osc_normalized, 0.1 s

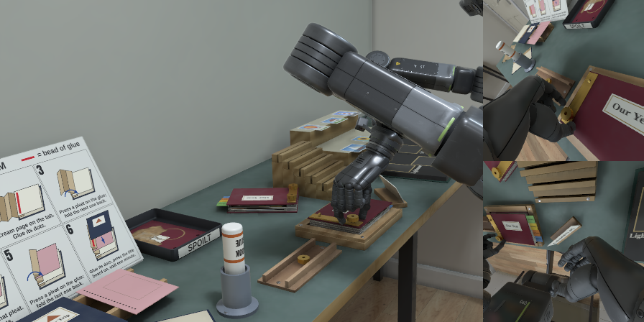R 417 -279 181, -69 71 -12, 17 0 -99, 26, tips 16 26 125, 21 67 126, 4 67 125, -12 68 121, -27 69 110. L 380 53 59, 1 0 -100, -50 -86 0, 20, tips 15 -23 125, 15 -71 125, 6 -44 74, -10 -40 66, -22 -39 59. Base. Camera -93 1082 495, 57 -78 -26, -82 -57 -6

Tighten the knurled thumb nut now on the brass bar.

[0.000, 0.000, 0.000, 0.000, 0.000, 0.000, 0.46, 0.000, 0.000, 0.000, 0.000, 0.000, 0.000, 0.000, 0.000, 0.000, 0.000, 0.000, 0.000, 0.000, 0.000, 0.000, -0.003, -0.003, 0.002, 0.001, 0.000, 0.073, 0.62, 0.000, -0.012, 0.000, 0.001, 0.008, 0.000, 0.000, 0.000, 0.000, 0.000, 0.000, 0.000, 0.000, 0.000, 0.000, 0.000, 0.000, 0.000]
